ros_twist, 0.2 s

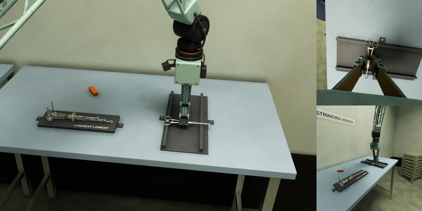R 675 -508 43, 0 0 -100, 100 0 0, 15. Camera -389 -515 746, 85 8 -53, 11 -99 3

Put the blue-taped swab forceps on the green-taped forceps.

twist: {linear: {x: 0.000, y: 0.000, z: 0.039}, angular: {x: 0.00, y: 0.00, z: 0.00}}
gripper: {position: 0.000}
